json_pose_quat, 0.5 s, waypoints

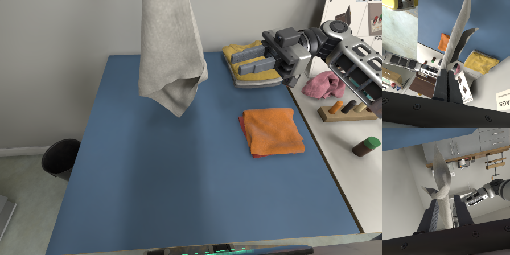R 444 -142 296, -18 98 -11, -98 -18 0, 30. L 446 25 539, -12 -50 -86, 98 8 -18, 2. Base. Head -5 55. Camera 112 -6 546, 57 -5 -82, -9 -100 0
{"right": {"position": [0.444, -0.142, 0.296], "rotation": [0.428, -0.571, 0.476, 0.514], "gripper": 0.030}, "left": {"position": [0.446, 0.025, 0.539], "rotation": [0.127, 0.636, 0.723, -0.238], "gripper": 0.002}, "base": [0.000, 0.000, 0.000], "head": [-0.088, 0.959]}

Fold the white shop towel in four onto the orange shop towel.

{"right": {"rotation": [0.427, -0.572, 0.475, 0.515], "gripper": 0.031}, "left": {"position": [0.446, 0.025, 0.540], "rotation": [0.123, 0.649, 0.712, -0.240], "gripper": 0.000}}
